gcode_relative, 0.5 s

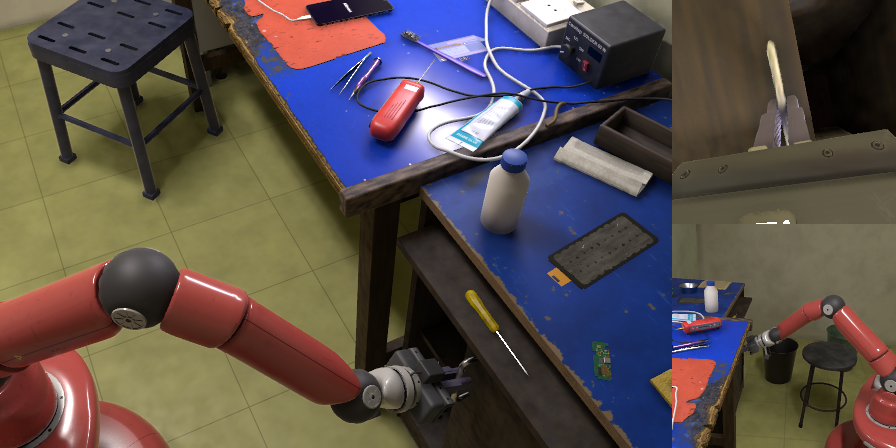R 61 -748 493, 38 -79 -48, 90 43 0, 10. Camera -529 -531 1524, 67 -2 -74, -3 -100 0

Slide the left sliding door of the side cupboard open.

G91 G1 X-52.1 Y-24.3 Z-0.1 A0.0 B0.0 C0.0 S0.0
